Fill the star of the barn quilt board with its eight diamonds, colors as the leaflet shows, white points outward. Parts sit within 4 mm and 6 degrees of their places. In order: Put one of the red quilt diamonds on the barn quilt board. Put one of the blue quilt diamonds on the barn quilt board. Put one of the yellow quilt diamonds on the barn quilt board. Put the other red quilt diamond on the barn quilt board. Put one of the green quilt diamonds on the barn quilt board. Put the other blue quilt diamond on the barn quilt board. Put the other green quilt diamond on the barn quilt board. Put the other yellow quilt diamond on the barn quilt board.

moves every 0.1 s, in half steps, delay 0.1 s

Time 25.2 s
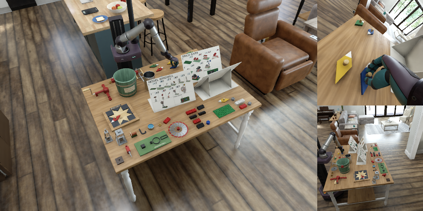C547 R524885757500600500595500530013t516532625i524561625m506559625r490540566l479539559e464753740

Rt499507499i500495500m500500499
Rt499508499i500495500
R497504499t500509499i500501500
R495490496499502498500t500504499i499498499m500499500
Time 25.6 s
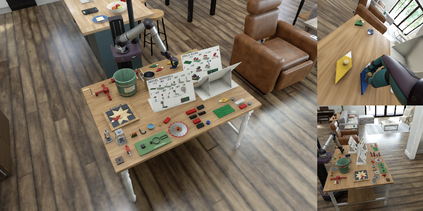C547 R524885757500600500595500530008t515535625i524557626m506557625r490540566l479539559e464753740

R494474489499504498500t500505498m500498500r500500499
R489444476499508498500i499496499r500500498l500500499
R482418459500514500500
R476400440500520500500
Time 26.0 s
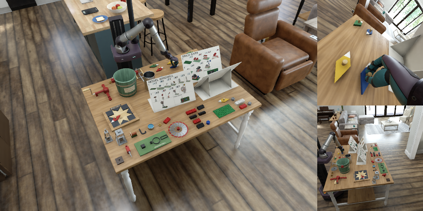C547 R523882756500600500596500528006t515536625i524557626m506558626r490540565l479539559e462749740

R470392425500522500500
R466394414500526500500
R461400403499528503500
R457410396499528503500
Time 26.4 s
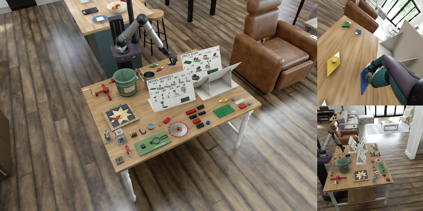C547 R519865744500600500599500516006t515536625i524557626m506557625r490540564l478539558e449736733

R454418391499528503500
R450428384499528503500
R446438381499528503500
R444446378499528503500
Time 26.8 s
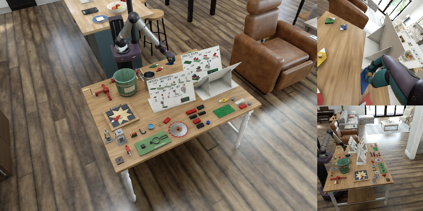C547 R513852728499600500600501501006t515536625i524557626m506557625r490540564l478539558e432728723

R440454378500528504500
R437458377500528504500e409494447
R433462377500528504500e412498452
R426464378499528503500
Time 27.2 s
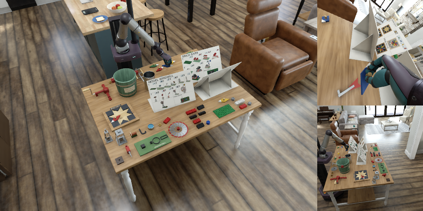C547 R503842705497600500598503483006t515536625i524557626m506557625r490540564l478539558e416725714

R423464380500528504500
R418466383500528504500
R415468387500528504500
R408470391500528504500
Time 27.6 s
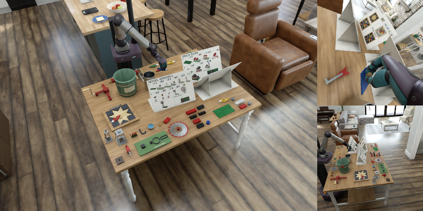C547 R491837685495600501594505467006t515536625i524557626m506557625r490540564l478539558e402725709

R404472395500528504500
R397474399500530504500
R393474404503530505500
R389476410503530505500
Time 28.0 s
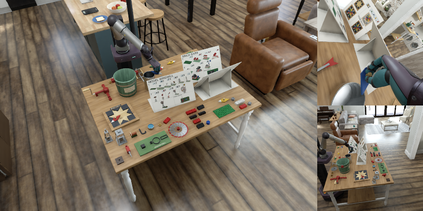C547 R475832666493600502587507452006t515536625i524557626m506557625r490540564l478539558e391724708

R385480415503530505500
R381486417501532506500e450500509
R378490419501532506500e455502506
R380498418503532505500
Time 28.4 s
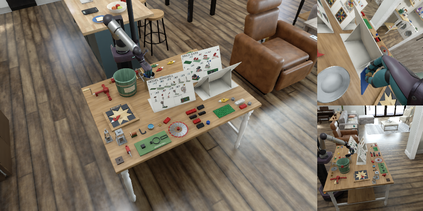C547 R456829651490599505577511437006t515536625i524557626m506557625r490540564l478539558e382724710

R382504414503532505500
R390516408502534504500
R399524403502534504500
R408536398502534504500
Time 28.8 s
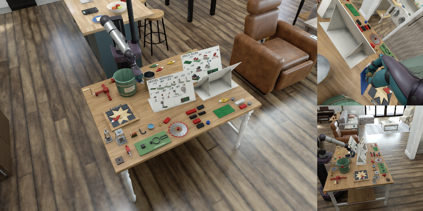C547 R437829637489599509564514424006t515536625i524557626m506557625r490540564l478539558e376726709

R416544393502534504500
R423554389502534504500
R430560390501534502500
R435566390501534502500
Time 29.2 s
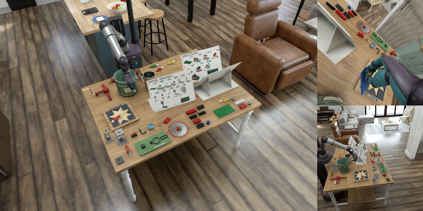C547 R422836619490599513547516413006t515536625i524557626m506557625r490540564l478539558e375732699

R438570390499534503500
R440574391499534503500e515582423
R442576395499534503500
R442580397498534501500
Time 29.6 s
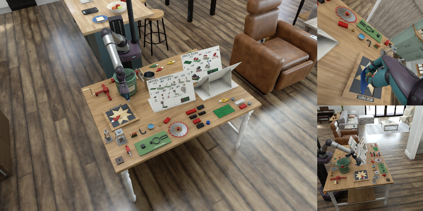C547 R412848600492598516529518406006t515536625i524557626m506557625r490540564l478539558e377744686

R442580399498534501500
R444582403498532501500
R449582407498530501500
R457576421498526501500
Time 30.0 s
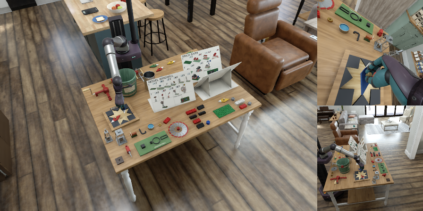C547 R402862583494598518510518402006t515536625i524557626m506557625r490540564l478539558e380761675

R465566437498520501500
R477552458497514499500
R487538475497510499500
R494522489
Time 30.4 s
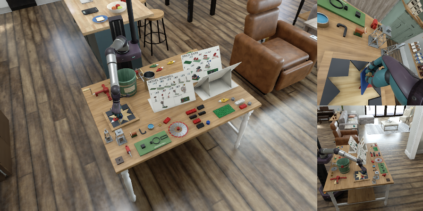C547 R395874571496598519497519402006t515536625i524557626m506557625r490540564l478539558e382779668

hold
hold
hold
hold
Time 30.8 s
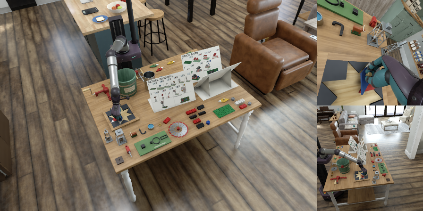C547 R395877569497598518495518402006t515536625i524557626m506557625r490540564l478539558e383782667

hold
hold
R502498504
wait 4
R498500501506498503500
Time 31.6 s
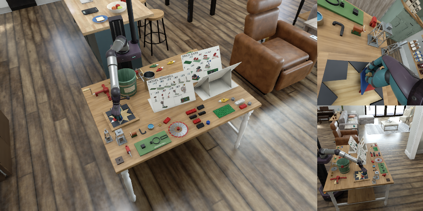C547 R395877569497598518495518402006t515536625i524557626m506557625r490540564l478539558e383782667

R496500502512496505500
R498506501512496505500
R500510500508498502500
R502512495
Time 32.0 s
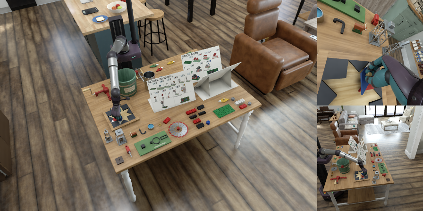C547 R394877569495597523496523403006t515536625i524557626m506557625r490540564l478539558e384786666

R501508490496500500500
R500510496481500499500
R498512505470500498500
R498514513466500496500
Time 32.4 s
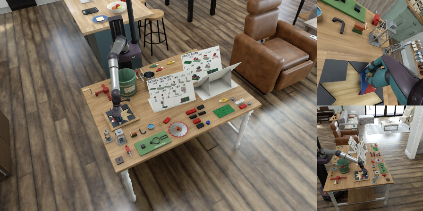C547 R395879568495598519496518402007t515535625i523556625m506557625r490540564l478539558e385788666

R497516515469500497500
R498512513477500496500
hold
hold
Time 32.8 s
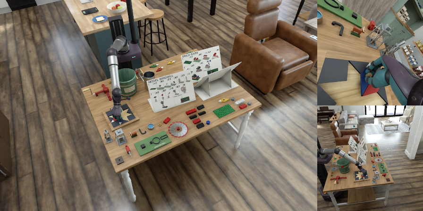C547 R395882569497600502496502400006t515535625i524556625m506557625r490540564l478539558e385779667

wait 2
R499500503t501503499i500499499l500500499
Rt500501500i500499500m500499500
Rt500499500i500501500m500501500l500500501
R499496503t500496500i500503500m500503500l500500501
R499486503t500494500i500506500m500506500
R501472502t500487500i501514500m500513500r500500501
